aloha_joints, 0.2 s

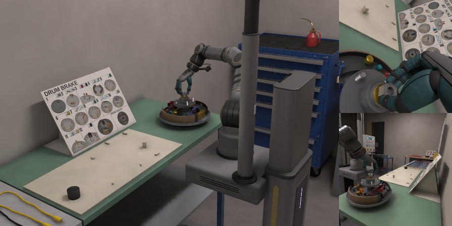R joints 78 56 65 68 -11 79 -86, 463 -248 1007, 0 1 -100, 51 86 1, 19, tips 13 22 105, 20 54 106, 5 54 106. Torso joints 548. Base. Camera -597 1320 1689, 55 -74 -38, -81 -58 -3
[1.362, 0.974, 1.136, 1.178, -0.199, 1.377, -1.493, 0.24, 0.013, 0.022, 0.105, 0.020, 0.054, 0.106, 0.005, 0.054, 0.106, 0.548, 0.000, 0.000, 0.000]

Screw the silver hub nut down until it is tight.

[1.551, 0.736, 1.119, 1.541, -0.078, 0.925, -1.110, 0.05, 0.013, 0.036, 0.101, 0.019, 0.048, 0.104, 0.005, 0.046, 0.103, 0.548, 0.000, 0.000, 0.000]
